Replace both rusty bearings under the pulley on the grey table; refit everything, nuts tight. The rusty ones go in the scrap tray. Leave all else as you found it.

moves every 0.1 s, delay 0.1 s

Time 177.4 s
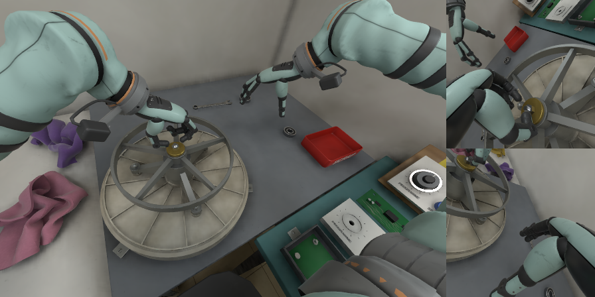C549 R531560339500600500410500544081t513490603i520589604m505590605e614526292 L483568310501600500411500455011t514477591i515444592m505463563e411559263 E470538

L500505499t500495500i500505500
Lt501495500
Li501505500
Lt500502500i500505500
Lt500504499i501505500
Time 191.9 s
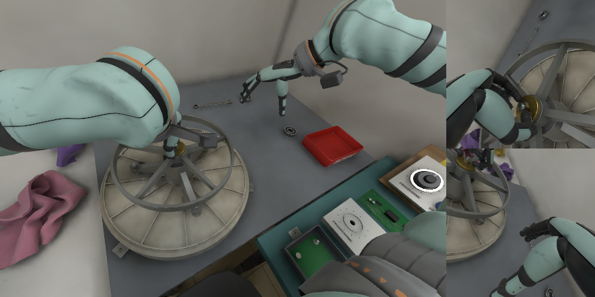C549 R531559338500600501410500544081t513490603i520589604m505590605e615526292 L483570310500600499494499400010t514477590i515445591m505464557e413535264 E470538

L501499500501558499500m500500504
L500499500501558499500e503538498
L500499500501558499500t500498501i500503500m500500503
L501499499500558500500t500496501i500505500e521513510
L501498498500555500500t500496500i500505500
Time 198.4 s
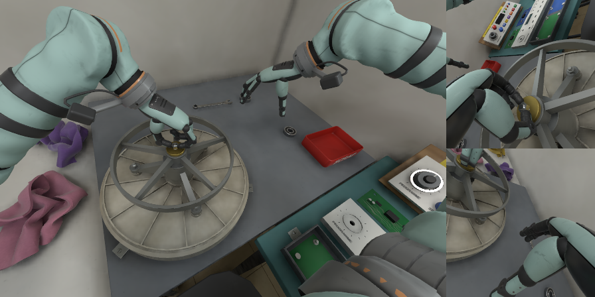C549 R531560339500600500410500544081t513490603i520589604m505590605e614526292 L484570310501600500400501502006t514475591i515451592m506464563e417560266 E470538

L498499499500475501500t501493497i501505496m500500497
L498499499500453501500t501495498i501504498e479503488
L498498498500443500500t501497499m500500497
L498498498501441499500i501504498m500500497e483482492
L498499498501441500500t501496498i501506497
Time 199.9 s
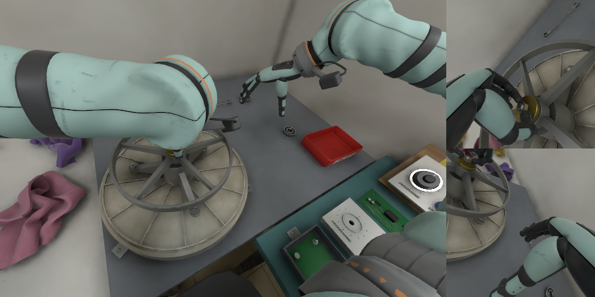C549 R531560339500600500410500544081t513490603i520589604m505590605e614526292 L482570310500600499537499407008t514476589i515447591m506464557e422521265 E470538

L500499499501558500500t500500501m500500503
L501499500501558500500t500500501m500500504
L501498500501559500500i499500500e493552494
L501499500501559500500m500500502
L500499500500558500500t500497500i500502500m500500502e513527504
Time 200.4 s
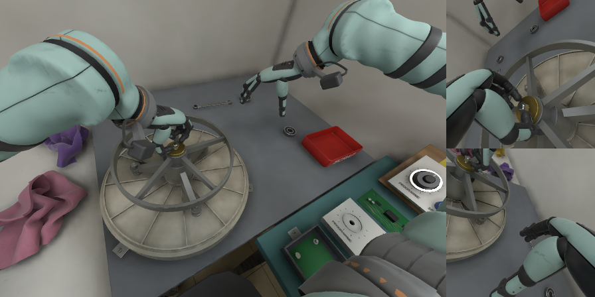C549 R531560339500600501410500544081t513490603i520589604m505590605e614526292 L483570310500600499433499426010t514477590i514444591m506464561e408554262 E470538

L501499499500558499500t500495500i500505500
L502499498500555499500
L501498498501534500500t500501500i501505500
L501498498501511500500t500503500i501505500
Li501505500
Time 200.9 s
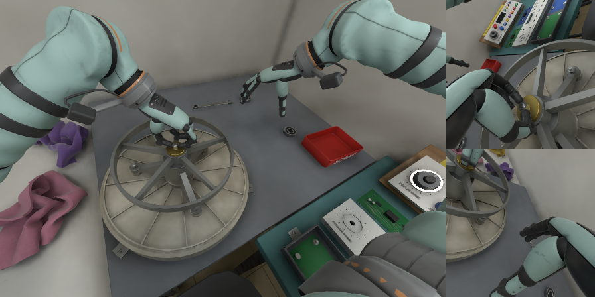C549 R531560339500600500410500544081t513490603i520589604m505590605e614526292 L484570310501600499400501502005t514475591i515450592m506464562e416559266 E470538

Li500505500
L498499499500496500500t500497499i500502499m500500499
L498499499500475501500t501494498i501504497m500500498e489505493
L497499499500453501500t501491497i502506495m500500497
L497498498501443500500t501492497i501507495e477493488
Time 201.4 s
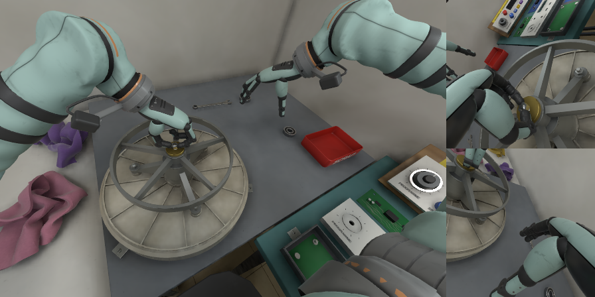C549 R531560339500600500410500544081t513490603i520589604m505590605e614526292 L483571311499600499403499476004t514474590i516452592m506464561e414560265 E470538

L498498497501441500500i501508495m500500497
L499498498500442500500m500500497e493469499
L499498497501442499500
L499498497501441500500m500500497
L499498497500441500500t501495498i501506497m500500498
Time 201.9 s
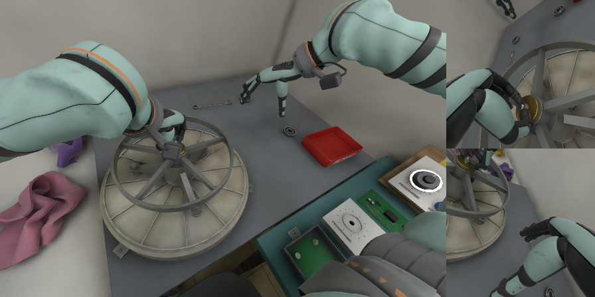C549 R531560339500600500410500544081t513490603i520589604m505590605e614526292 L483571310500600499479499402002t514473589i515452591m506464557e408547262 E470538

L500498496501442500500t500499499i500502499m500500501
Re499500501 L500497496501445501500t500501500i500499500e547443504
L499497497501466501500t500502500i500499500e534468502
L499498498501493501500t500502500i500499500
L499498499500523500500t500503501i500499500
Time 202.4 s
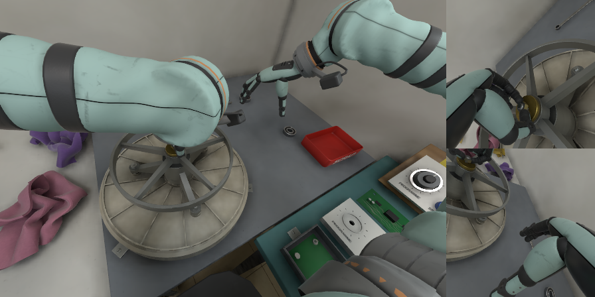C549 R531560339500600500410500544081t513490603i520589604m505590605e614526292 L482570310500600500559500419005t514474589i515449591m506464557e426517265 E470538

L499499499500546500500t500503500i500497499
L499499499500556499500t500501500
L500498500501558499500e467570492
L501498500501558500500i499498500
L501499500501558500500i499498501m500500503
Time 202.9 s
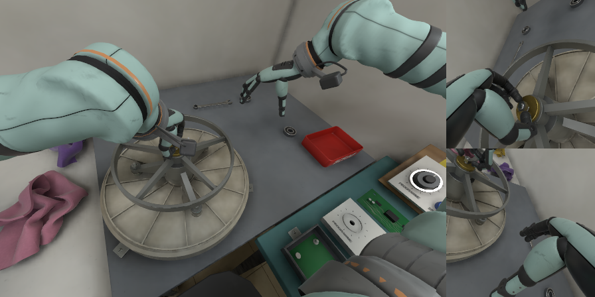C549 R531560339500600501410500544081t513490603i520589604m505590605e615526292 L483570310500600499473499404009t514477590i515446591m506464557e410542263 E470538

L501499500500559499500t500501501m500500504e503541498
L500499499500559499500t501498501i500502501m499500504
L500499499501559500500t501496501i501505501e521515510
L501499499501554500500i501505500
L502499498501533499500t500496500i501506500
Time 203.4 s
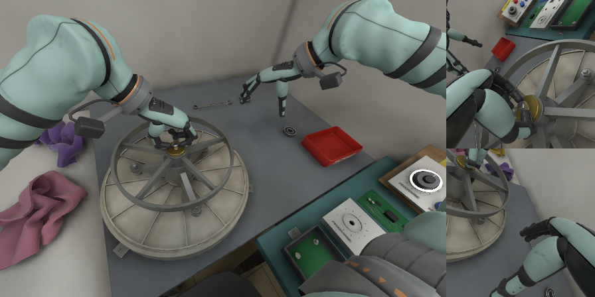C549 R531560339500600501410500544081t513490603i520589604m505590605e615526292 L483571311500600499402500482006t515474591i515448592m505464562e413560264 E470538

L501498498t500501500i501506500
L499498498500502501500t499502500i500505500
L499498498500496501500t500499498i500502498
L499499499500475500500t501495497i501505496m500500498
L497499499500453500500t501491496i502508494m501500497e478502488
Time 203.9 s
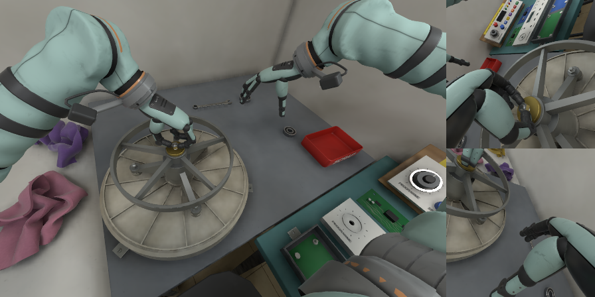C549 R531560339500600501410500544081t513490603i520589604m505590605e614526292 L483571311500600499400500494004t514475591i515452592m505464562e416559266 E470538

L497498498501444500500
L498498497501442500500t501491497i501509496m500500497e484481493
L499498497500441500500
L499498497500442500500i501509495m500500497
L499498497501442500500e516448508
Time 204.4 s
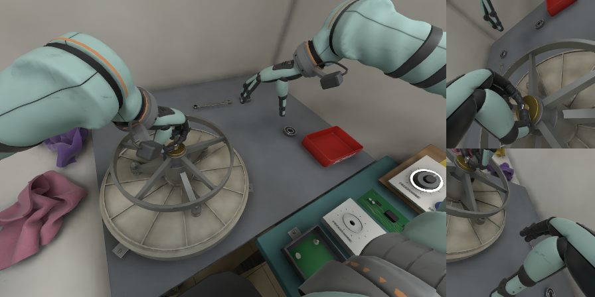C549 R531559339500600500410500544081t513490603i520589604m505590605e614526292 L483571310500600499458499409002t514472590i516452592m505464557e407551261 E470538

L499498497501441500500t502494497i501507496
L500498497500441501500t501498499i500503499m500500501
L500498497500446501500t500501500i499500500
L500497497501466501500t500501500i499499500
L499498498501492501500t500502500i499498500e507495501
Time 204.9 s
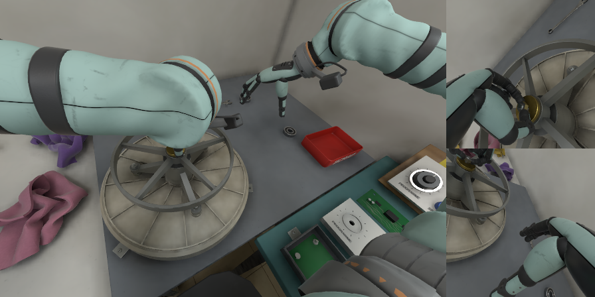C549 R531560339500600500410500544081t513490603i520589604m505590605e614526292 L482571310501600500557500418004t513474590i516451592m505464557e424519265 E470538

L498499499500523501500t500503500i500498499
L499499499500547500500t500505500i500494499m500500501
L499499499500556500500t500503500i499494499m500500503e458569496
L500498499500558500500t501500500i499496500m500500504
L501498500500558500500i499499500
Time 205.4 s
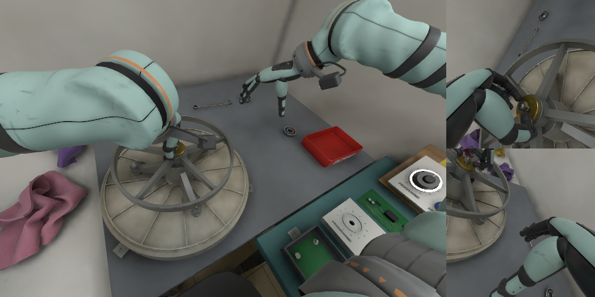C549 R531560339500600501410500544081t513490603i520589604m505590605e614526292 L483571310500600499494499400012t513478590i515444591m505464559e413535264 E470538

L501499500501558499500m500500502e492552494
L501499500501559499500
L500499500500559500500t500498500i500502500m500499501e513527505
L501499499500559500500t500496500i500504500
L502499498501554499500i500505500
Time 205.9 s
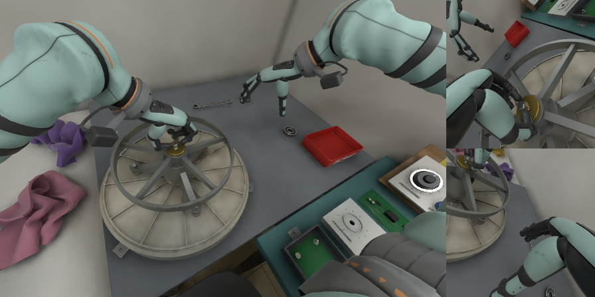C549 R531559339500600501410500544081t513490603i520589604m505590605e615526292 L483570310500600499408499462009t514476590i514445591m505464562e410559262 E470538

L501498498501533499500i500505500
Lt500503500i500505500
Lt500503500i500505500
L499499498500496501500i500505500
L499499499500475501500t500499500i500501499e490504493
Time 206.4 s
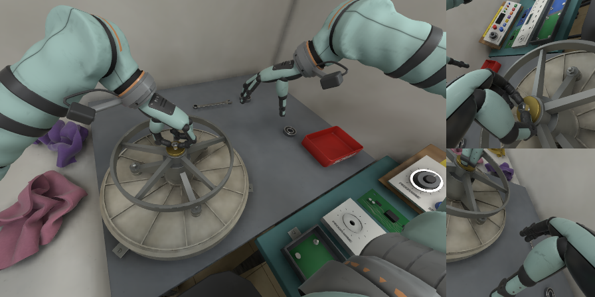C549 R531559338500600501410500544081t513490603i520589604m505590605e614526292 L484570310501600499400501501007t514476590i515451592m505463562e416559266 E470538

L498499499500453501500t501494498i501504497m500500498
L497498498501444500500t501491496i501507495m500500497e477493488
L497498498501442500500
L498498498501441499500t501492498i502509496m500500497e493469499
L499498497501441499500t501493498
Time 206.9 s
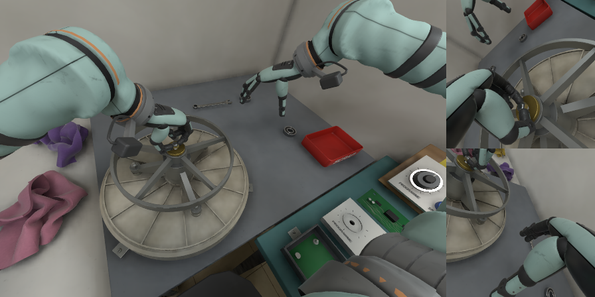C549 R531559339500600500410500544081t513490603i520589604m505590605e614526292 L483571310499600499439499421003t515473589i515452591m506463559e408555261 E470538

L499498497500442500500m500500497
L499498497500441500500t501495498i500507497
L500498497501441500500t501498499i500502499m500500501
Re499499501 L500498497501445501500t501501500i500499500e548443504
L499498497501465501500t500501500i500499500
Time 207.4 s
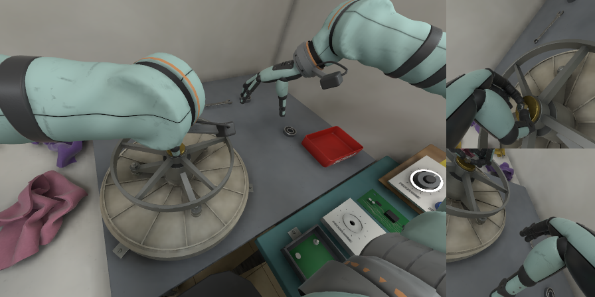C549 R531560339500600500410500544081t513490603i520589604m505590605e614526292 L483571310501600499543499410004t514473590i516451592m506463557e419524265 E470538

L499498498501488501500t500502500i500499500
Lt500503500i500499499
Lt500505501i500497499
Lt500503500i500496499
L501498498500504500500t500501500i499496500m500500501
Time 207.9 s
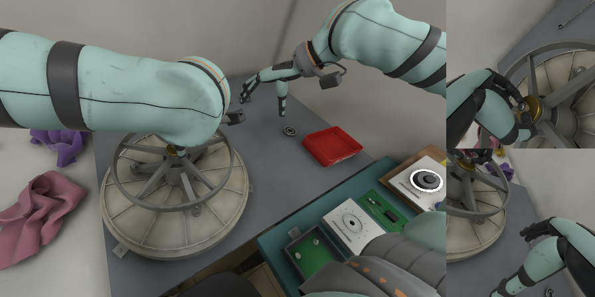C549 R531560339500600500410500544081t513490603i520589604m505590605e614526292 L482570310500600500561500420010t514478590i516448591m505463558e427515265 E470538

L501498499500525500500t500499500m500500503
L500499499500547500500i499498501e457556500
L498499500500556499500m500500503
L497499500500558499500
L499499500501558500500
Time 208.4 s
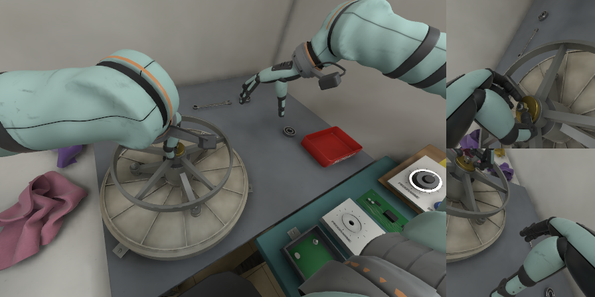C549 R531560339500600501410500544081t513490603i520589604m505590605e614526292 L483571310500600499494499400011t514477590i515444592m505463562e413535264 E470538

L501499500501558500500e491552494
L502499500500559499500
L501499500500559499500t501497500i500503500e513528504
L500498499501558499500t501495500i500505500
L501499498501554499500i500505500
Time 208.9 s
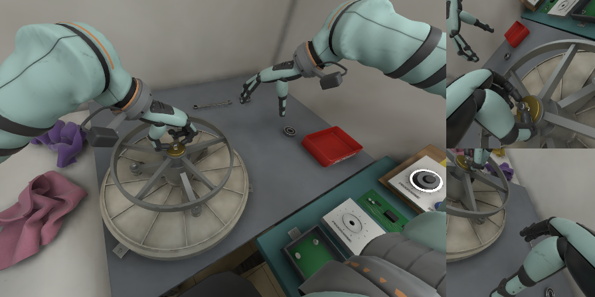C549 R531560339500600501410500544081t513490603i520589604m505590605e614527292 L483571311500600499408500462009t514476590i515446592m505463562e410559262 E470538

L501499498501533500500i500505500
L501498498501511500500t500503500i501505500
Lt500502500i500501500
L499498498500496501500t500498498i500502498m500500499
L498499499500475501500t500493497i501505496m500500497e489505494
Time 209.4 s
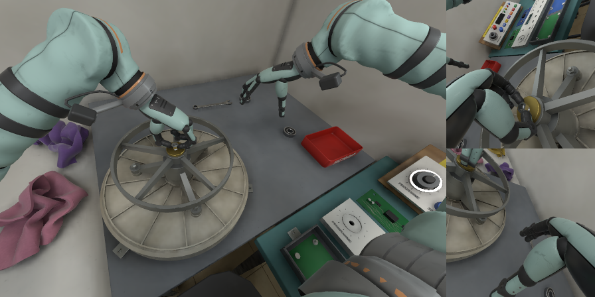C549 R531560339500600501410500544081t513490603i520589604m505590605e614526292 L483571310501600500400501501006t515476591i515451592m506463562e416559266 E470538

L498499499500453500500t500496498i501504497
L498498498500444500500i501503499m500500497e478492489
L498498498500442500500t501497499i501504499m500500497
L499498498501441500500t501496499i501505498e493469498
L499498497501442500500t501495498i501506497m500500497
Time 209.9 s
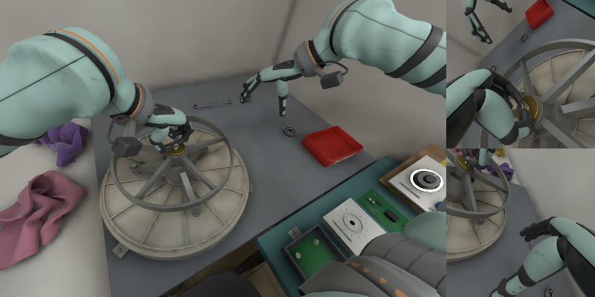C549 R531559339500600500410500544081t513490603i520589604m505590605e615526292 L483570310500600499439499421004t514473589i516451591m506463558e407554261 E470538

L499498497500442500500t501494498i501506497
L499498497500441500500t501495498i500505497
L499498497500442501500t500499500i500502500m500500501
L500498497500446501500t500501500i500499500e548443505
L499497497501466501500t500502500i500499500
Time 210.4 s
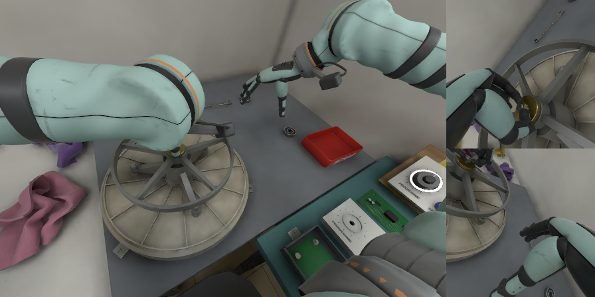C549 R531560339500600500410500544081t513490603i520589604m505590605e614527292 L483571310501600499543499410004t514473589i516451591m506463556e419524265 E470538

L499498498501493501500t500503500i500498500
L498499499500523501500t500503500i500498499
L498499499499546500500t500503500i500497499e458555500
L499499499500556500500t500501500i500497500m500500501
L500499500501558500500m500500502
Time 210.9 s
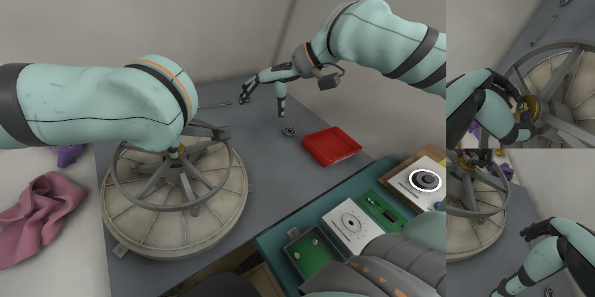C549 R531560339500600500410500544081t513490603i520589604m505590605e614526292 L482571310501600499517499401010t514477589i516447591m506463557e417527265 E470538

L501498500501559500500t500500501i499498501m500500504
L501498500500559500500e491552493
L501498500500558499500m500500503
L501499499500558499500t501498500i500503500m500500502
L501499499501559500500t501495500i501505500e521515511
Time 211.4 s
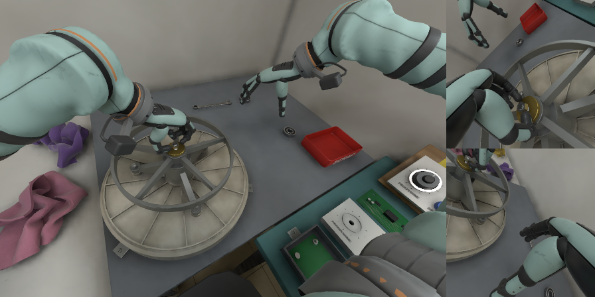C549 R531560339500600501410500544081t513490603i520589604m505590605e614527292 L483571311500600499419499442011t514477590i515444592m506463561e408556262 E470538

L501499499501555500500
L501499499501533499500i500505500
Lt500503500i500505500
L500498497500502500500t500502500i500501500
L499498497500497501500t500497498i500503498
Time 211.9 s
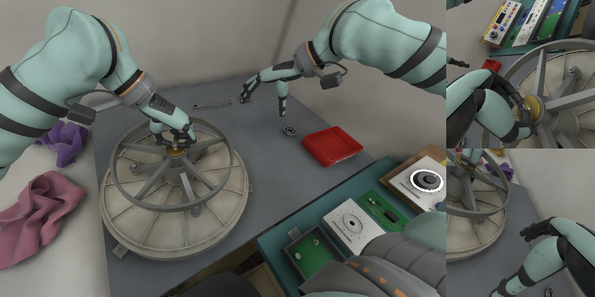C549 R531560339500600500410500544081t513490603i520589604m505590605e614526292 L484570310501600500400501502006t514475591i515451592m506463562e416559266 E470538

L498499499500475501500t500494497i501505496m500500497
L498499499500452501500t501497499i501503498e478501488
L498498498501443500500t501496499i501504498
L498498498501442500500t501496499i501505498m500500497e484480492
L498498498500442500500t501495498i501506497
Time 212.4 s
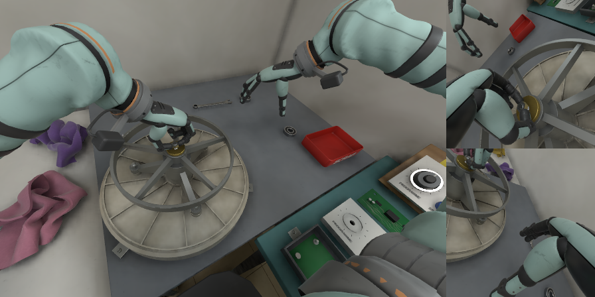C549 R531559338500600500410500544081t513490603i520589604m505590605e614526292 L483570310499600500423499436004t515473590i516451591m506463559e409557262 E470538

L499498497500442500500t501494498i501507497m500500497
L499498497501442500500t500493497e516449508
L499498497501441500500i501508496m500500498
L500497497501441500500t501493497m500500498
L500496497501445501500t501492497i502509496m500500498
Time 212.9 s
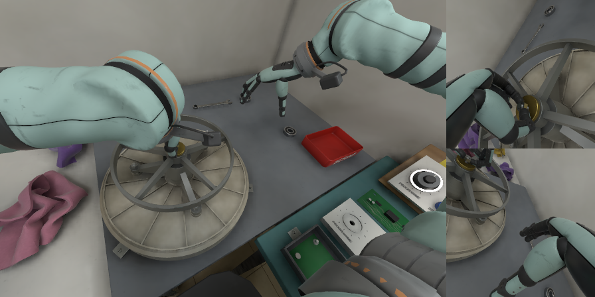C549 R531560339500600500410500544081t513490603i520589604m505590605e614526292 L483571310501600499524499403003t515472589i515452591m506463555e414531264 E470538

L499495497501466501500m500499498
L499495498500488501500
hold
Lt501494498i500508496
Lt501497499i499505497
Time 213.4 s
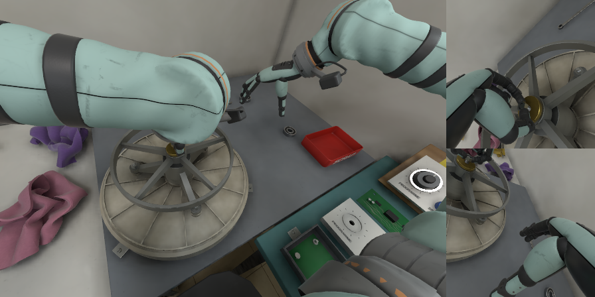C549 R531560339500600500410500544081t513490603i520589604m505590605e614526292 L482570310500600500561500421003t514472590i517452592m506462553e427514264 E470538

Lt501498499i500505498
L500498498i501504498
Lt500496499
L500496498501498500500
L500492498501493500500
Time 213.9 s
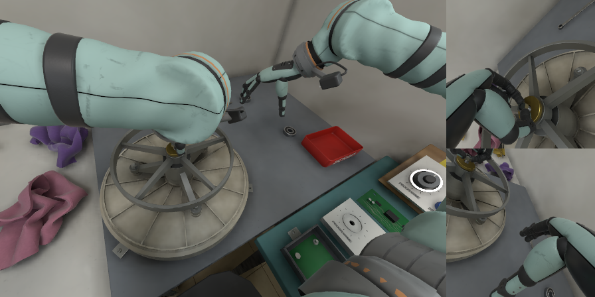C549 R531560339500600500410500544081t513490603i520589604m505590605e614526292 L482569310500600500561500421004t515473590i516452592m506462553e428514264 E470538

L499487499500493500500e506492498
L497482500500499500500e497496497
L489484503500509500500e483506497
L478490508500519500500e464525498
L469495512500526500500i500505497
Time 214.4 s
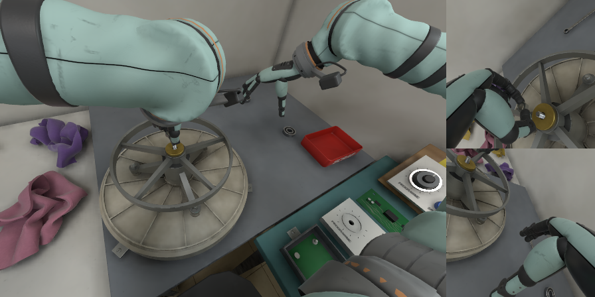C549 R531560339500600501410500544081t513490603i520589604m505590605e614526292 L479563311500600500558500419004t515473591i516452592m506462553e426511262 E470538

L464497514500531500500t501495498i501506497
L464498514500533500500t501493497
L464497514501533500500i501507496
L463497515501533500500t501492496i501508496
L463498515501533500500t501491496i501509495
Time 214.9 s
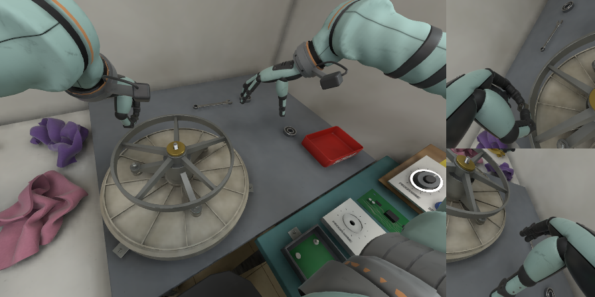C549 R531559339500600501410500544081t513490603i520589604m505590605e615526292 L460561320501600500502500400003t515473590i515452591m506462553e402535257 E470538

L462504515501533500500e488538490
L460514516500532501500e495537494
L464528515500525501500
L472543512501514500500
L479550508501505501500
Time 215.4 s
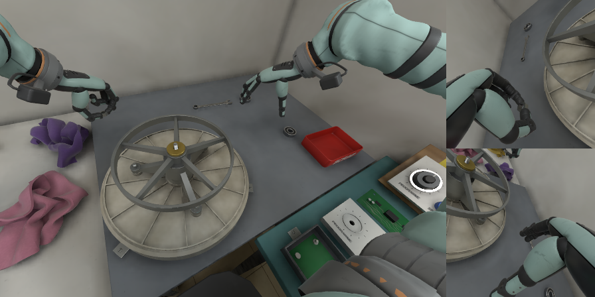C549 R531560339500600501410500544081t513490603i520589604m505590605e615526292 L440571329501600499451500413003t515473590i515453591m506462553e396556251 E470538

L484549505
L489542503
L493533502
L496527501t500493497i501507496
L498525499t500496498i501504498
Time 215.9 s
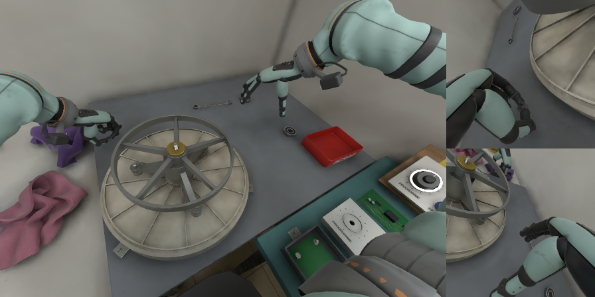C549 R531560339500600501410500544081t513490603i520589604m505590605e615527292 L433595332500600500449500414003t515473590i515453591m506462553e396571247 E470538

L499524499t500497499
L499521499
L500517498
L500512498
L500506499t500498499i500502499
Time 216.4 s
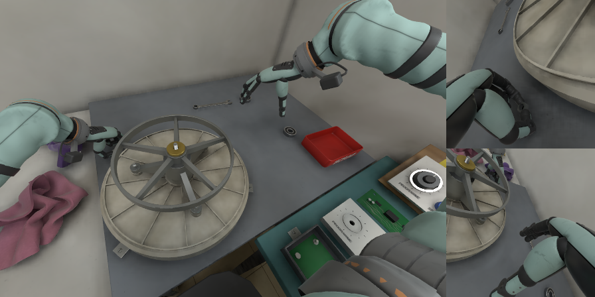C549 R531560339500600500410500544081t513490603i520589604m505590605e615526292 L432608332500600500449500414004t515474590i516452592m506462553e398579245 E470538

Lt500500499i500501500
Lt500501500i500499500
Lt500502500i500498500
Lt500502500i500497500
Lt500503500i500497500
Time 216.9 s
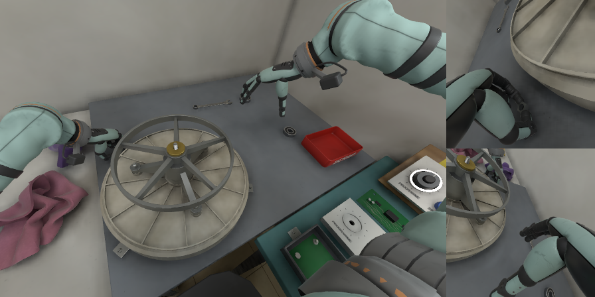C549 R531560339500600501410500544081t513490603i520589604m505590605e615526292 L432609333500600500449500414007t515476590i515451592m506462553e398580245 E470538

L500496498t500505500i499492500m500501503
L500491498t500502500i499491500m500500505
L499487499i499495500m500500505
L499486499t500499500i500499500m500500505
L500489498i500501500m500501504
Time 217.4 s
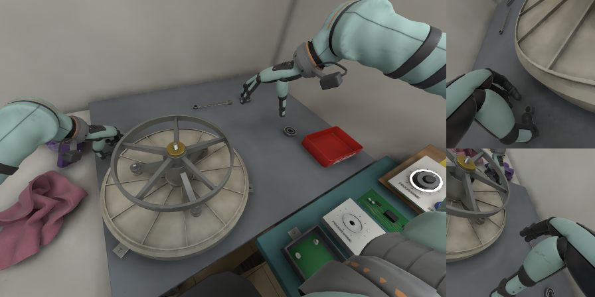C549 R531560339500600500410500544081t513490603i520589604m505590605e615527292 L432605333500600500449500414014t515479590i514442592m506462558e398578245 E470538

Lm500501504
hold
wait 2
L500498499
Re499504504
hold
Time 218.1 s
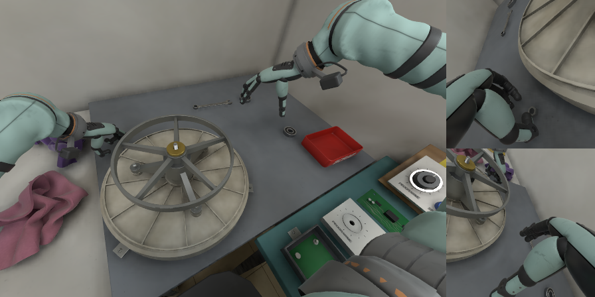C549 R531560339500600500410500544081t513490603i520589604m505590605e615526292 L432604332500600500449500414013t515479590i515443592m506464562e397577246 E470538

Re500505504
hold
Re499506505
Re499510507
Re499510507
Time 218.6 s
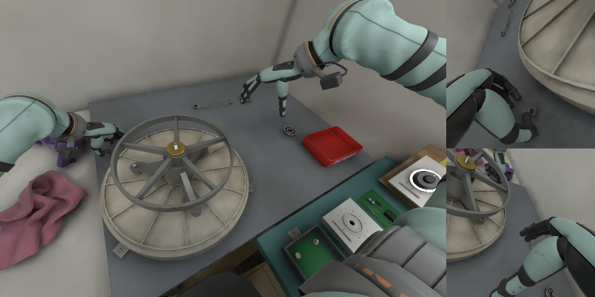C549 R531560339500600500410500544081t513490603i520589604m505590605e615530294 L432604332500600500449500414013t515479590i515443592m506464562e397577246 E470538

Re498510507
Re498517509
Re496522512
R499497498t500502501i500495501m500497500e495524513 L500496499
R491497493500502500500t500508501i500492501m500492500e495507509 L500487499
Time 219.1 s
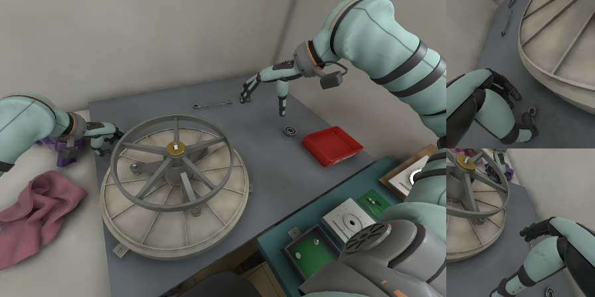C549 R531559339500600500410500544081t513490603i520589604m505590605e614540299 L432603332500600500449500414013t515479590i515443592m506464562e397577246 E470538

R482497487500505500500t500506501m500495500e494483504 L499476498
R475496482500507500500i500495500m500495500e492466501 L498470496
R473496480500508500500t500502500m500495500e489475507 L498469495
R469496478500510501500t500502500m500496500e477500525 L496468490500501499500
R460496475500512501500t500502499e462515542 L491466481
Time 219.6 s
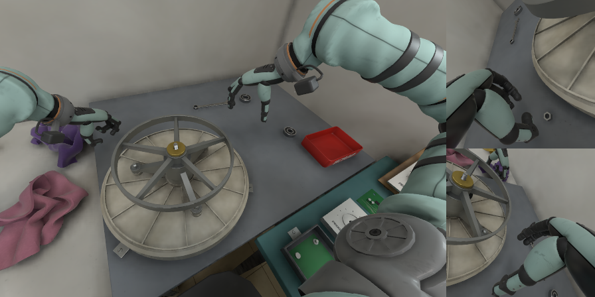C549 R519559331501600500416501555070t513497605i520579605m505580605e610533302 L432590331500600500449500414013t515479590i515443592m506464562e396570247 E470538

R452495471500513501500t500506501i500496500m500496500e445510549 L486466471500500500500
R450493469501513501500t500500499i501500500m500499500e434497543 L480467459
R452493468501513500500t500500499i500501500e432486533 L476469451
R455493469500513501500t500499500i500502500m500502500 L476469448
R462496474500511501500m500501500 L478470450e480484460
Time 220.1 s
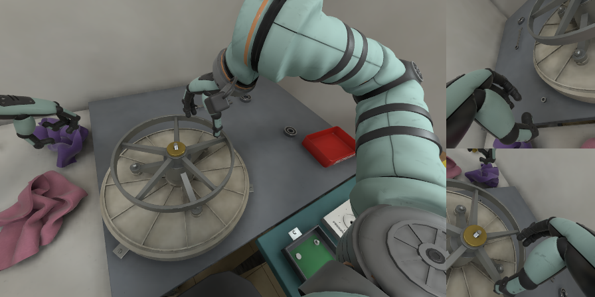C549 R494557316501600500432501573066t513500604i520578605m505578605e581534324 L422573311500600501449501414013t515479590i515443592m506464562e384561234 E470538

R472504481500509501500 L481473456e485486465
R482510489500506501500 L484478465
R492514495500503501500 L489483474
R499514497 L493489482
L498494491
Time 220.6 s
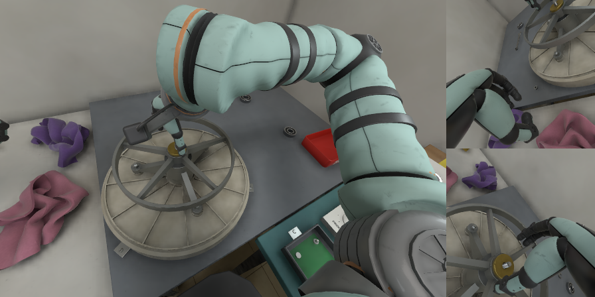C549 R482562309501600500442500581067t513500605i520579605m505579605e560527328 L413561292500600501449501414013t515479590i515443592m506464562e376553215 E470538

R501500499
hold
hold
hold
hold
R503499500 L502498500
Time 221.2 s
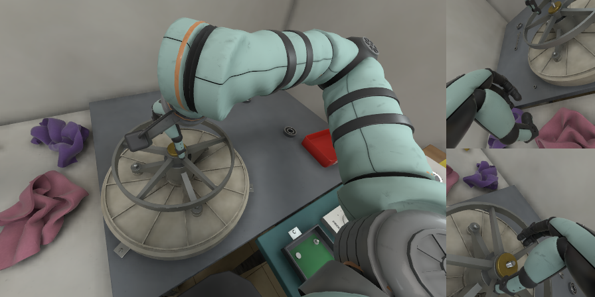C549 R482563309500600500442500581067t513500605i520579605m505579605e559528329 L413561291500600500448500414013t515479590i515443592m506464562e376552212 E470538

hold
hold
R501498500
hold
R501500499
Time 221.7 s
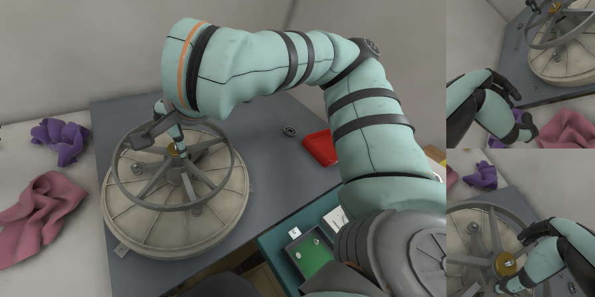C549 R483563309500600500442500581067t513500605i520579605m505579605e560529329 L413560291500600500448500414013t515479590i515443592m506464562e376551213 E470538

R501506499
R501513500
R501514500
R501512500
R501511499
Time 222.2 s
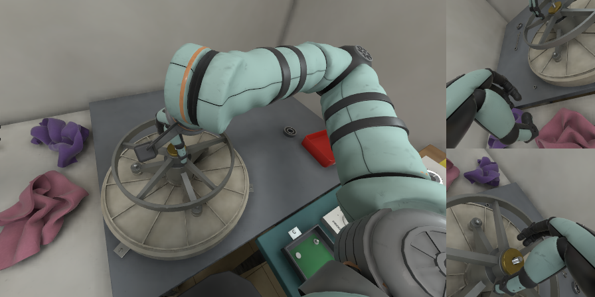C549 R483569309500600500442500581067t513500605i520579605m505579605e560532329 L413561291500600500448500414013t515479590i515443592m506464562e376551213 E470538

R501510499i500498500m500498500
R501506499t500503500i500495500m500495500
R501501499500499500500
Ri500495500m500495500
Rt500502499i500495500m500495500
